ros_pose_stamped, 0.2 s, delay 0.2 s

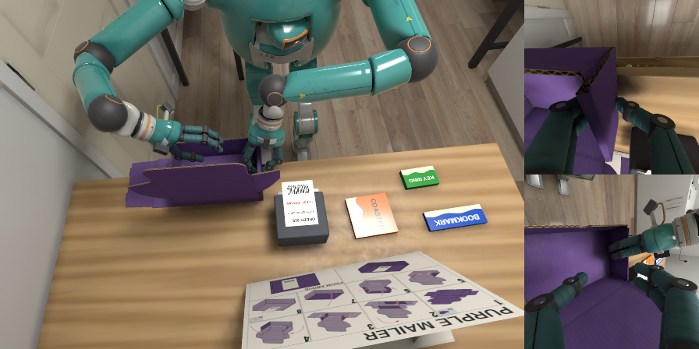R 524 -195 135, -1 69 -72, -1 72 69, 65, tips 0 -43 146, 12 39 146, -12 39 146. L 521 -75 31, 32 -22 -92, 9 98 -20, 6, tips 0 12 143, 12 -13 145, -12 -11 145. Base. Camera 921 -18 789, -45 -6 -89, 1 100 -8
right_pose: {position: {x: 0.5237, y: -0.1950, z: 0.1349}, orientation: {x: 0.007, y: -0.928, z: -0.373, w: 0.005}}
right_gripper: {position: 0.0648}
right_thumb: {thumb_x: 0.0000, thumb_y: -0.0427, thumb_z: 0.1457}
right_index: {index_x: 0.0115, index_y: 0.0395, index_z: 0.1465}
right_middle: {middle_x: -0.0115, middle_y: 0.0390, middle_z: 0.1464}
left_pose: {position: {x: 0.5212, y: -0.0749, z: 0.0305}, orientation: {x: 0.030, y: 0.980, z: -0.105, w: 0.167}}
left_gripper: {position: 0.0063}
left_thumb: {thumb_x: 0.0000, thumb_y: 0.0116, thumb_z: 0.1434}
left_index: {index_x: 0.0115, index_y: -0.0127, index_z: 0.1450}
left_middle: {middle_x: -0.0115, middle_y: -0.0110, middle_z: 0.1450}
base: {forward: 0.0000, left: 0.0000, turn_left: 0.000}

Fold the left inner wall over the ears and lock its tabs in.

right_pose: {position: {x: 0.5355, y: -0.1707, z: 0.1322}, orientation: {x: -0.018, y: -0.924, z: -0.381, w: -0.007}}
right_gripper: {position: 0.0483}
right_thumb: {thumb_x: 0.0000, thumb_y: -0.0345, thumb_z: 0.1453}
right_index: {index_x: 0.0115, index_y: 0.0316, index_z: 0.1461}
right_middle: {middle_x: -0.0115, middle_y: 0.0311, middle_z: 0.1460}
left_pose: {position: {x: 0.5213, y: -0.0749, z: 0.0305}, orientation: {x: 0.030, y: 0.980, z: -0.106, w: 0.167}}
left_gripper: {position: 0.0000}
left_thumb: {thumb_x: 0.0000, thumb_y: 0.0013, thumb_z: 0.1387}
left_index: {index_x: 0.0115, index_y: -0.0054, index_z: 0.1422}
left_middle: {middle_x: -0.0115, middle_y: -0.0005, middle_z: 0.1403}
base: {forward: 0.0000, left: -0.0001, turn_left: 0.000}
